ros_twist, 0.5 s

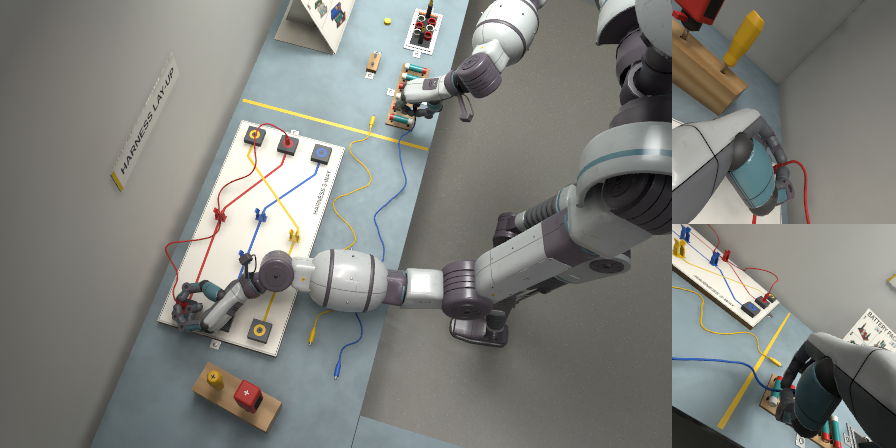R 457 -162 74, 6 -10 -99, 100 1 6, 0, tips 23 45 133, 28 64 136, 9 54 87. L 875 523 68, 97 5 -26, 9 -98 16, 0, tips 24 -41 133, 28 -67 135, 9 -55 93. Base. Camera 453 852 1495, 8 -41 -91, -96 -27 4

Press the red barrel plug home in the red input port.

right_twist: {linear: {x: 0.000, y: 0.000, z: 0.000}, angular: {x: 0.00, y: 0.00, z: 0.00}}
right_gripper: {position: 0.000}
right_thumb: {thumb_x: 0.000, thumb_y: 0.000, thumb_z: 0.000}
right_index: {index_x: 0.000, index_y: 0.000, index_z: 0.000}
right_middle: {middle_x: 0.000, middle_y: 0.000, middle_z: 0.000}
left_twist: {linear: {x: 0.000, y: 0.000, z: 0.000}, angular: {x: 0.00, y: 0.00, z: 0.00}}
left_gripper: {position: 0.000}
left_thumb: {thumb_x: 0.002, thumb_y: -0.010, thumb_z: -0.002}
left_index: {index_x: 0.002, index_y: 0.010, index_z: -0.002}
left_middle: {middle_x: 0.000, middle_y: 0.002, middle_z: -0.015}
cmd_vel: {linear: {x: 0.000, y: 0.000}, angular: {z: 0.000}}
